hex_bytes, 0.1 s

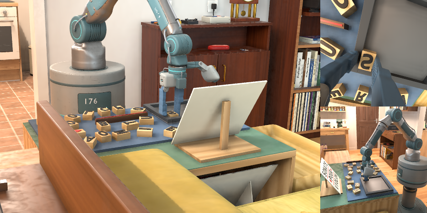R 66 476 1586, -1 100 0, 90 1 44, 40. Base. Camera 515, 1 28 96, 100 -2 0

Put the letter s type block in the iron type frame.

7FD7FF7868008008008EE800800800
